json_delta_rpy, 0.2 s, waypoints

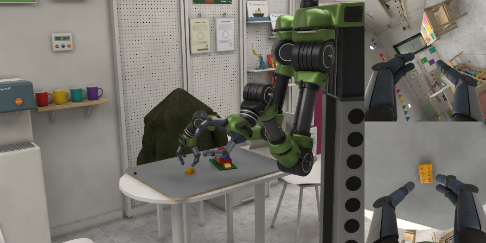R 555 -265 800, 0 -1 -100, -92 40 0, 43, tips 0 -31 145, 12 29 146, -12 29 146. L 491 550 1112, 91 28 -29, -39 38 -84, 43, tips 0 30 145, 12 -29 146, -12 -29 146. Base. Camera 512 1730 1422, 3 -98 -20, -100 -2 -4

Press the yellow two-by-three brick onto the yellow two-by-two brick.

{"right": {"position": {"x": -2.0, "y": -0.1, "z": -35.7}, "rotation": {"roll": 0.0, "pitch": 0.0, "yaw": -0.1}, "thumb": {"thumb_x": 0.0, "thumb_y": -0.6, "thumb_z": 0.1}, "index": {"index_x": 0.0, "index_y": 0.0, "index_z": 0.1}, "middle": {"middle_x": 0.0, "middle_y": 0.0, "middle_z": 0.1}}, "left": {"position": {"x": -0.3, "y": 0.0, "z": 0.2}, "thumb": {"thumb_x": 0.0, "thumb_y": -0.2, "thumb_z": 0.2}, "index": {"index_x": 0.0, "index_y": -0.4, "index_z": 0.1}, "middle": {"middle_x": 0.0, "middle_y": -0.4, "middle_z": 0.1}}, "base": {"forward": 0.3, "left": 0.3, "turn_left": 0.0}}
